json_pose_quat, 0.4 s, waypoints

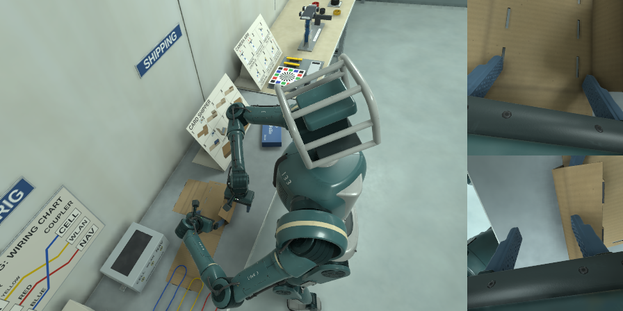R 313 -32 88, 11 -2 -99, 98 -18 11, 68. L 448 -4 17, -18 -63 -76, -96 27 1, 110. Base. Camera 107 542 1168, 20 -60 -77, -98 -16 -12
{"right": {"position": [0.313, -0.032, 0.088], "rotation": [0.043, 0.768, 0.639, 0.037], "gripper": 0.068}, "left": {"position": [0.448, -0.004, 0.017], "rotation": [0.280, 0.569, -0.745, 0.210], "gripper": 0.110}, "base": [0.000, 0.000, 0.000]}

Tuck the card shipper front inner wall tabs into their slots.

{"right": {"position": [0.315, -0.032, 0.087], "rotation": [0.042, 0.768, 0.639, 0.036]}, "left": {"position": [0.452, -0.006, 0.015], "rotation": [0.277, 0.600, -0.712, 0.238]}}
